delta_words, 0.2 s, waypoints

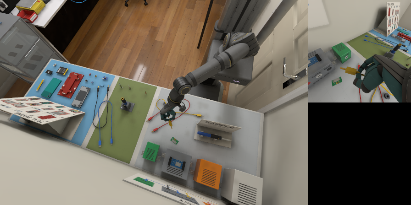R 33 746 201, 28 83 -48, -95 31 -2, 0, tips 15 33 89, 16 45 91, 5 38 52. Base. Camera 900, -6 92 38, 100 7 0

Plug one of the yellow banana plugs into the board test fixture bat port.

R right 38 down 31 near 39 cw 12 tipright 2t502511495i501489494m500500501 B500501500
